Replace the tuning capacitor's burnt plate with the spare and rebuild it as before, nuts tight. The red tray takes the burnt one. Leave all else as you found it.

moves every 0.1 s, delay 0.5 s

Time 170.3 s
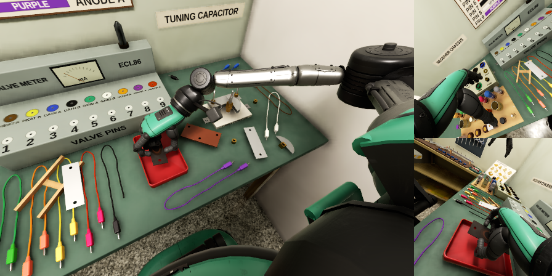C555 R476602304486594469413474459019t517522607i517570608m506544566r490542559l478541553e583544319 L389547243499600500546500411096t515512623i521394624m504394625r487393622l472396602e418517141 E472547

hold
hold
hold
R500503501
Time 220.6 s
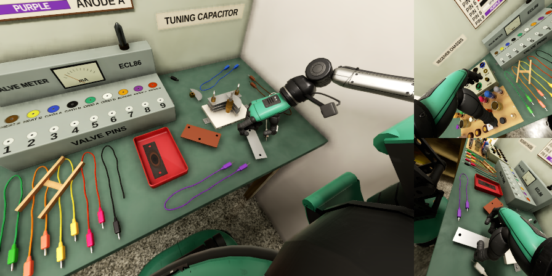C555 R546603325501599488401499489027t516518606i516576608m506544575r490540567l479539559e623531277 L389548243499600500546500411096t515512623i521394624m504394625r487393622l472396602e418517141 E472547

R500501500500500500500
R500500500
hold
hold
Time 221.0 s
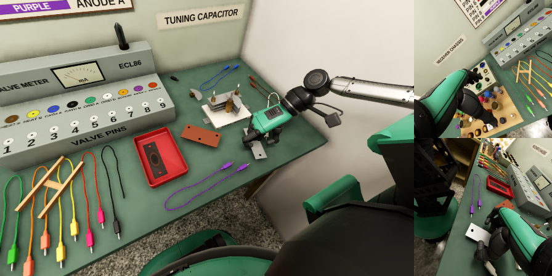C555 R550609320503599486402500479027t516518606i516576608m506544575r490540567l479539559e623531277 L389548243499600500546500411096t515512623i521394624m504394625r487393622l472396602e418517141 E472547

R500503500
R500506500
R499509500
R499509500
R499508500
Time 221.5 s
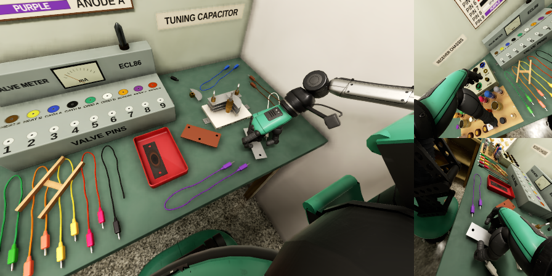C555 R550609320502599486402499479027t516518606i516576608m506544575r490540567l479539559e623531277 L389548243499600500546500411096t515512623i521394624m504394625r487393622l472396602e418517141 E472547

R500506500
R500503500
hold
hold
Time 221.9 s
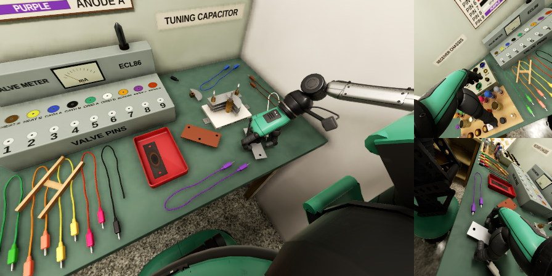C555 R549612320502599486402499479027t516518606i516576608m506544575r490540567l479539559e622531278 L389548243499600500546500411096t515512623i521394624m504394625r487393622l472396602e418517141 E472547

Rt501504500i501495500
R501500500
Rt501504500i501495500
Ri500495500
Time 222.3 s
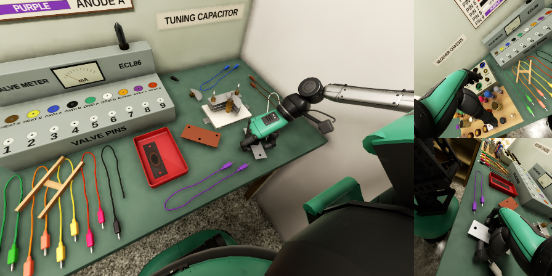C555 R549614320502599486402499479027t516518606i516576608m506544575r490540567l479539559e622532279 L389548243499600500546500411096t515512623i521394624m504394625r487393622l472396602e418517141 E472547

Rt500498500i500499500
Rt499500500i500498499m500500499r500500498
Rt500504499i501496498m500500497r500500497l500500497
hold
Rm500500497r500500497l501500497
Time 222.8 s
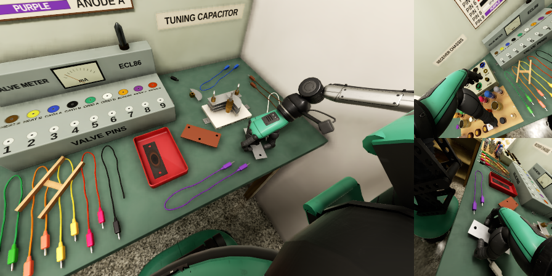C555 R549614321502599486402499479021t517521606i517571608m506544575r490540567l479539559e622532279 L389548243499600500546500411096t515512623i521394624m504394625r487393622l472396602e418517141 E472547

Rm500500497r500500497l501501498
Ri500496500m500500497l500501498
Rm500500497r500501497l500501498
Rm500500497
hold
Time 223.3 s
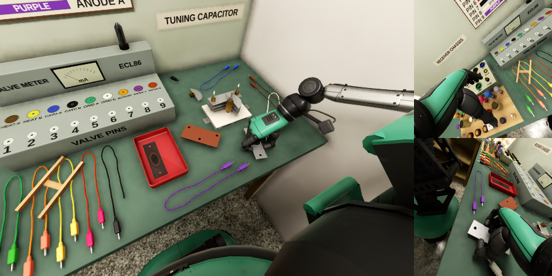C555 R550614321502599486402499479020t517522606i517570607m506544572r490540564l479539557e622532279 L389548243499600500546500411096t515512623i521394624m504394625r487393622l472396602e418517141 E472547

hold
R500496500
R500490500
R498480503500502500500
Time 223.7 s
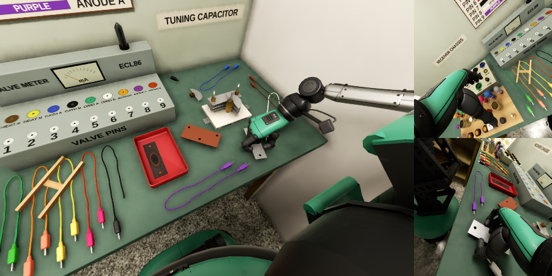C555 R549614321502599486402499479019t517523606i517570607m506544569r490540561l479540554e622532279 L389548243499600500546500411096t515512623i521394624m504394625r487393622l472396602e418517141 E472547

R496471506500505500500
R491467512500511500500
R488468518500515500500
R486473521500518500500
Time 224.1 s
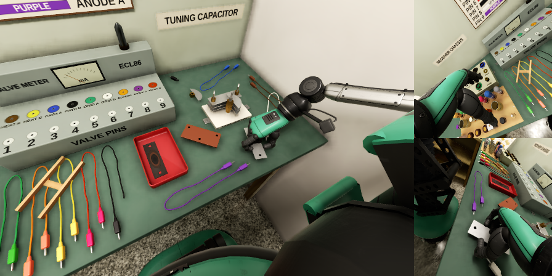C555 R549613320502599486402499479019t517523607i517570608m507544567r490541560l479541554e622532279 L389548243499600500546500411096t515512623i521394624m504394625r487393622l472396602e418517141 E472547

R485478522500519500500
R485482522500519500500e498504506
R485484522500519500500
R485487522500519500500
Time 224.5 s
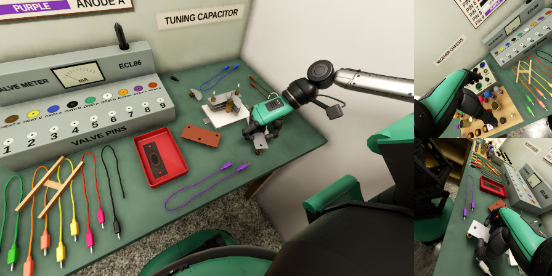C555 R547602324501599486401500489019t517523607i517570608m507544566r490541560l479541554e623531276 L389548243499600500546500411096t515512623i521394624m504394625r487393622l472396602e418517141 E472547

R485488522500519501500
R485490522501519501500
R486491521501520500500
R485493521500519500500
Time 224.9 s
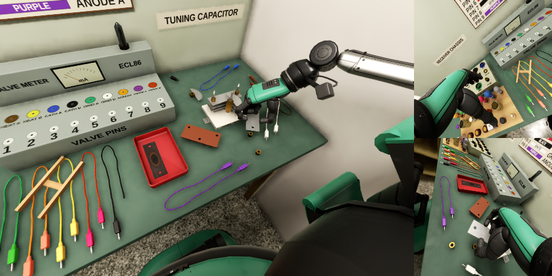C555 R541593333498599486401500515019t517523607i517570608m507544566r490541560l479541554e623531277 L389548243499600500546500411096t515512623i521394624m504394625r487393622l472396602e418517141 E472547

R485494521500519500500
R485495522500519500500
R485495521500519500500
R486497521500520500500
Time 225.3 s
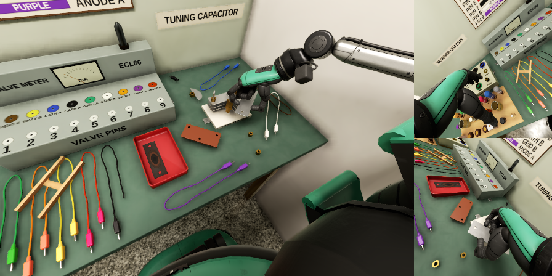C555 R535588341494599487409500541019t517523607i517570608m507544566r490541560l479541554e621531281 L389547243499600500546500411096t515512623i521394624m504394625r487393622l472396602e418517141 E472547

R486498521501520500500
R486500521501519500500
R486502519500517500500
R489505516500514500500
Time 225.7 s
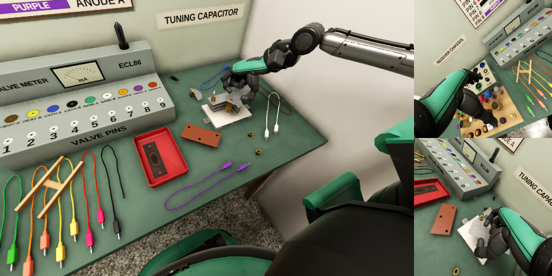C555 R529586350491599489423501563019t517523607i517570608m507544566r490541560l479541554e618531287 L389547243499600500546500411096t515512623i521394624m504394625r487393622l472396602e418517141 E472547

R492507511500510500500
R495507507501506500500
R497507503500503500500
R499504501500502500500
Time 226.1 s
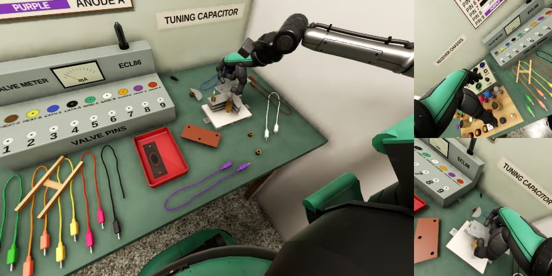C555 R523586359489599492442500581019t517523607i517570608m507544566r490541560l479541554e614532294 L389547243499600500546500411096t515512623i521394624m504394625r487393622l472396602e418517141 E472547

R500502500
hold
hold
hold
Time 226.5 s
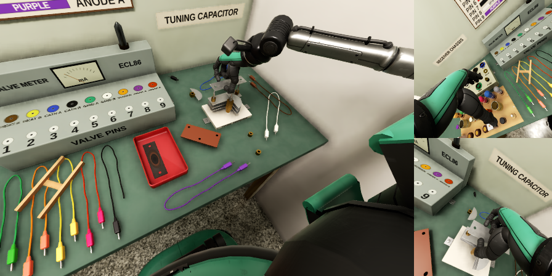C555 R520589363488599493453500588019t517523607i517570608m507544566r490541560l479541554e610533299 L389547243499600500546500411096t515512623i521394624m504394625r487393622l472396602e418517141 E472547

R500500500501499501500
R500501499502499501500
R501502499502499501500
R501503499502499502500
hold
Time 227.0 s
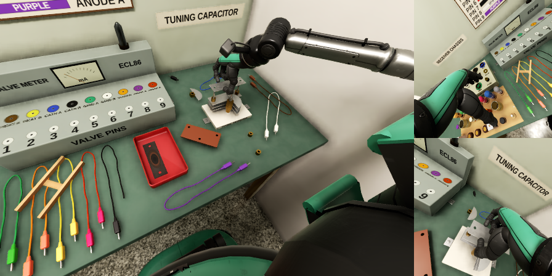C555 R520590363488599493454501589019t517523607i517570608m507544566r490541560l479541554e610533300 L389547243499600500546500411096t515512623i521394624m504394625r487393622l472396602e418517141 E472547

R500501499501499501500
hold
R500500500
hold
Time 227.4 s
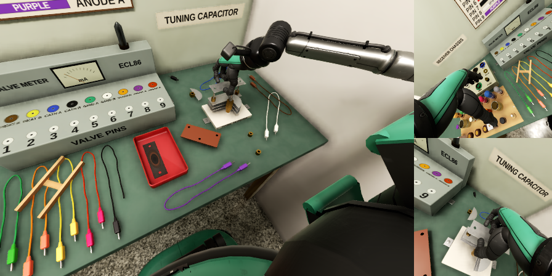C555 R520590363486599495453498588019t517523607i517570608m507544566r490541560l479541554e611533299 L389548243499600500546500411096t515512623i521394624m504394625r487393622l472396602e418517141 E472547

R500500500t498502499i501495498r500501499
hold
R500501500
R500502500
R500504500
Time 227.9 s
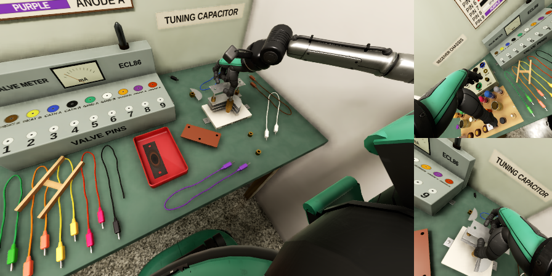C555 R520591363485599496452496588019t517523607i517570608m507544566r490541560l479541554e611533298 L389548243499600500546500411096t515512623i521394624m504394625r487393622l472396602e418517141 E472547

R500504500
R500504500
R500505500
R500505500
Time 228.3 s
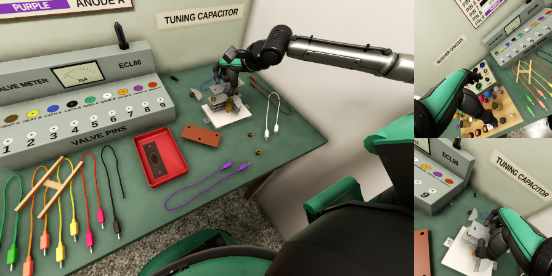C555 R520591363485599496452496588019t515523607i517570608m507544566r490542559l479541554e611533298 L389548243499600500546500411096t515512623i521394624m504394625r487393622l472396602e418517141 E472547

hold
hold
Rt501503498
Rt501504498i501494498m500501498r499501499l500501499
